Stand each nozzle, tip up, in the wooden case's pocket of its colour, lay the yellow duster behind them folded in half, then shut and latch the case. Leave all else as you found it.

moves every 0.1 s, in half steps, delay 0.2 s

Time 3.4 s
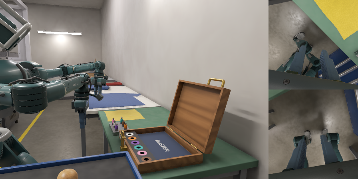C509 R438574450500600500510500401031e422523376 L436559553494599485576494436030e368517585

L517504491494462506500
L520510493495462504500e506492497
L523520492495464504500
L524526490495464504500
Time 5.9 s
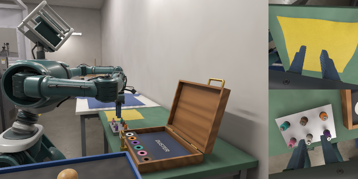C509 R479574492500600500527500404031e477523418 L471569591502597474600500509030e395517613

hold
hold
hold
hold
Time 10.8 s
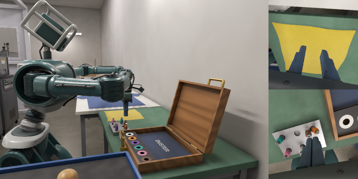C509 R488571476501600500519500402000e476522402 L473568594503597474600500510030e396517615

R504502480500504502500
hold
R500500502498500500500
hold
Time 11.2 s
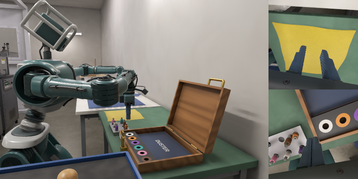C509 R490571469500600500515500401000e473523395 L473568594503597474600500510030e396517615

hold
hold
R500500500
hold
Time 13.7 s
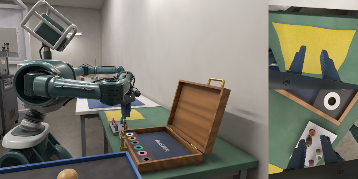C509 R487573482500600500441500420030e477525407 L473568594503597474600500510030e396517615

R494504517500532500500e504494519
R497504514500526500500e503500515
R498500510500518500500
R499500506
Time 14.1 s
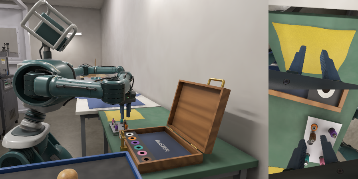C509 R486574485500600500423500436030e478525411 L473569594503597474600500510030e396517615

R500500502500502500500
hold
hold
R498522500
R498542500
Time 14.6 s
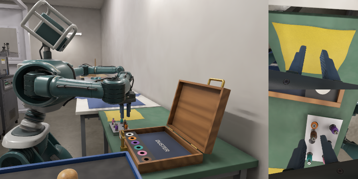C509 R486574486500600500421500439030e478525411 L473568594503597474600500510030e396517615

R498548500
R500542500502500500500
R500526500
hold
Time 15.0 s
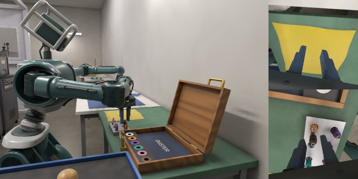C509 R485581486500600500421500439030e478528411 L473568594503597474600500510030e396517615

hold
R500500500500500500480
hold
hold
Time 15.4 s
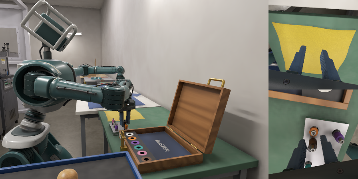C509 R485584486500600501421501439030e477530411 L473568594503597474600500510030e396517615

hold
hold
hold
hold
R500500500500500500490
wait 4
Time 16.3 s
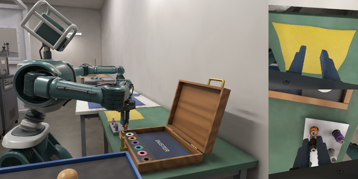C509 R485585486500600501421501439015e477530411 L473568594503597474600500510030e396517615

R500476500
R500452498
R506432481500496500500
R511430459500490500500
R519454428500482500500e485474437
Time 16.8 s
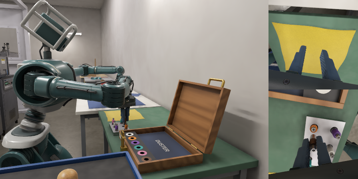C509 R486576485500600501422501438015e478526409 L473568594503597474600500510030e396517615

R524486407498476500500e475486417
R529502394500474500500e465496407
R529504396500474500500
R530502396500474500500
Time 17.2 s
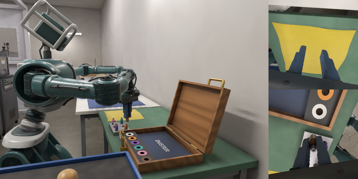C509 R491571466500600501432501426015e472523393 L473569594503597474600500510030e396517615

R530504396498474500500
R531504394498474500500
R529504396500474500500
R529502394500472500500
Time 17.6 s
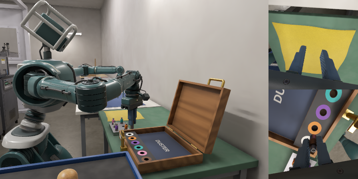C509 R496571447500600501446501416015e465524380 L473568594503597474600500510030e396517615

R530502396500472498500e451494451
R531502394498474498500e454492457
R531504394498474500500e459496465
R528508398498474500500e465496472
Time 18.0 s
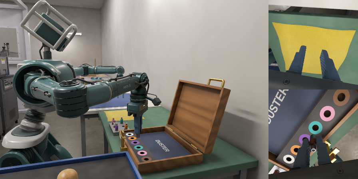C509 R503572421500600501465501406015e452523366 L473568594503597474600500510030e396517615

R526514409500476500500
R517524440500484498500
R508532471498492498500
R504524493
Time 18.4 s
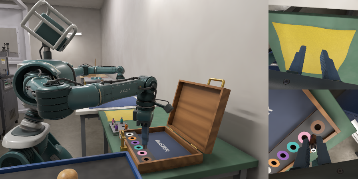C509 R508574404500600501480501402015e446523362 L473568594503597474600500510030e396517615

hold
R500500500
hold
R500502500
R502512500
R502522500500500502500
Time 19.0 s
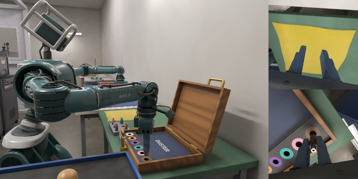C509 R508578401500600500482500402015e445524361 L473568594503597474600500510030e396517615

R502524500
R500520500
R500524500
R500528500
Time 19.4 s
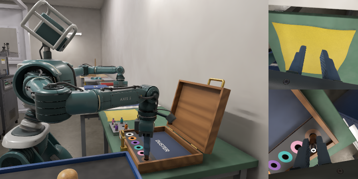C509 R509582401500600500482500402015e445525361 L473568594503597474600500510030e396517615

R500520500
hold
hold
R500500500500500500512
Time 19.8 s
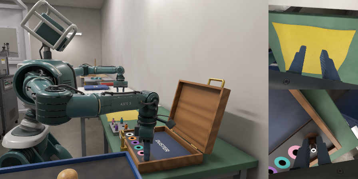C509 R509587402500600500482500402015e446526361 L473568594503597474600500510030e396517615

hold
hold
hold
R500496502
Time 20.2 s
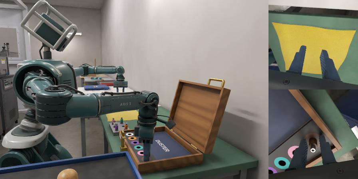C509 R509587401500600500482500402027e446526361 L473568594503597474600500510030e396517615

R500478500
R499458504500500500503
R489446522500498500500
R480448545500494500500
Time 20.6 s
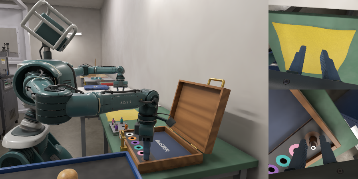C509 R509584402500600500482500402027e445526361 L473568594503597474600500510030e396517615

R471468569500490500500
R465490589500488500500
R461502594500488502500e533496526
R459504596500488502500
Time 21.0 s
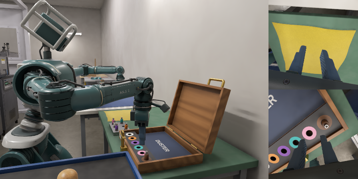C509 R503575416500600500488500401030e449525364 L473568594503597474600500510030e396517615

R459504596500486500500
R459504596500486500500
R461504594500488500500
R461504596500488500500
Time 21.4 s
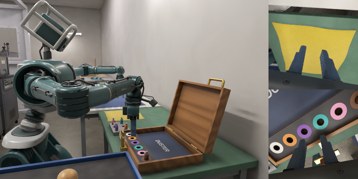C509 R496576434500600499497499400030e455524369 L473568594503597474600500510030e396517615

R459504596500488500500
R459504596500488502500e547500567
R461504596500486502500
R461502594502486500500
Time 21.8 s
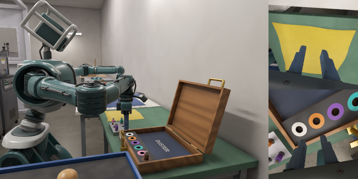C509 R487576454500600499506499400030e465526380 L473568594503597474600500510030e396517615

R461502594502488500500
R461504594500488500500
R461504596500488500500
R459504596500488500500
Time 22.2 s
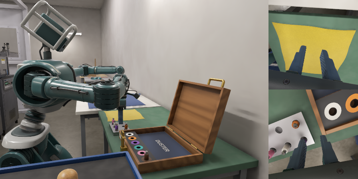C509 R479577474500600499515499401030e474527397 L473568594503597474600500510030e396517615

R462504590500488500500
R465504585500488500500e507496590
R474502566502492500500
R480500545502494500500
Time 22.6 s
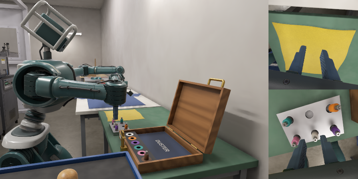C509 R470578496500600498525498403030e479527423 L473568594503597474600500510030e396517615

R491500523
hold
R500500500
hold
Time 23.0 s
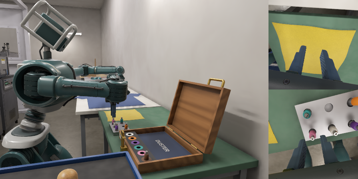C509 R467578503500600499528499404030e479527429 L473568594503597474600500510030e396517615

R500504500
R502520500
R502538500500500498500
R502544500
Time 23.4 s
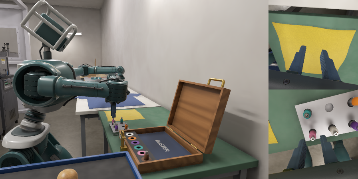C509 R467579503500600499528499404030e479527429 L473568594503597474600500510030e396517615

R502538500
R500522500
hold
hold
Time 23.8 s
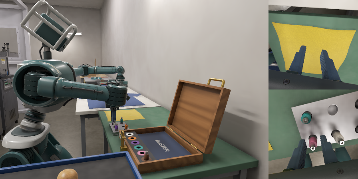C509 R468587503501600499528499404030e479532429 L473568594503597474600500510030e396517615

R500500500502500500480
hold
R500500500500500500500
hold
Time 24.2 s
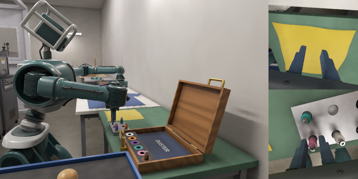C509 R468587503500600500528500404019e479532428 L473568594503597474600500510030e396517615

hold
hold
R500476500500500500490
R502450498
R507426485500502500500
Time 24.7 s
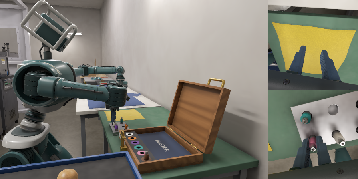C509 R468587503501600500528500404015e479532428 L473568594503597474600500510030e396517615

R513420468500504500500
R526444438500506500500e501466439
R537476412500510500500
R543496397500512502500
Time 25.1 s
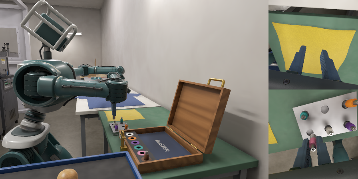C509 R470572498501600500526500403015e479524421 L473568594503597474600500510030e396517615

R543500397500512502500
R542500399500512500500
R542500399500512500500
R545500397498512500500
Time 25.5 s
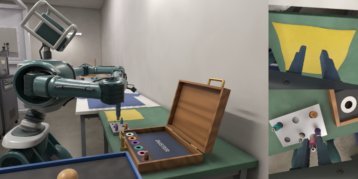C509 R478571479500600500518500402015e476524404 L473568594503597474600500510030e396517615

R544500399498512500500e458494419
R544500399500512500500e452492420
R545500397500512500500
R545500397500512500500
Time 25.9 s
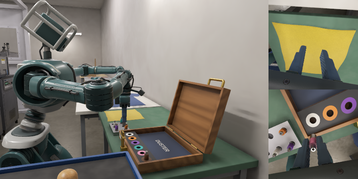C509 R487571458500600500510500400015e468524385 L473568594503597474600500510030e396517615

R542500401500512500500
R544498401498512500500
R544502399498512500500
R541518406500510500500
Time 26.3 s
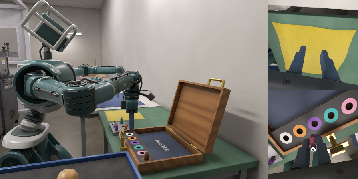C509 R496571436500600501501501400015e457524371 L473568594503597474600500510030e396517615

R534532419500508500500
R523542450498506498500e483502486
R511542478
R503526497
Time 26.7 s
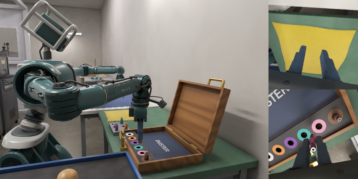C509 R504574416499600501494500400015e450525364 L473568594503597474600500510030e396517615

hold
hold
hold
hold
